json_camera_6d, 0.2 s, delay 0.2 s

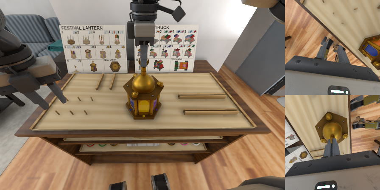R 4 -112 352, -1 69 72, 1 72 -69, 3. L -263 20 307, 0 70 72, 86 -37 35, 36. Base. Head -9 46. Camera 428, 0 -70 -72
{"right": {"position": [0.004, -0.112, 0.352], "rotation": [1.000, -0.004, 0.011, 0.010, 0.719, -0.695], "gripper": 0.003}, "left": {"position": [-0.263, 0.020, 0.307], "rotation": [-0.510, -0.616, 0.601, 0.860, -0.366, 0.355], "gripper": 0.036}, "base": [0.000, 0.000, 0.000], "head": [-0.158, 0.800]}

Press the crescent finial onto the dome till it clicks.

{"right": {"position": [0.004, -0.099, 0.365], "rotation": [1.000, -0.004, 0.011, 0.010, 0.717, -0.697], "gripper": 0.000}, "left": {"position": [-0.263, 0.019, 0.307], "rotation": [-0.510, -0.616, 0.601, 0.860, -0.366, 0.355], "gripper": 0.036}, "base": [0.000, 0.000, 0.000], "head": [-0.158, 0.800]}
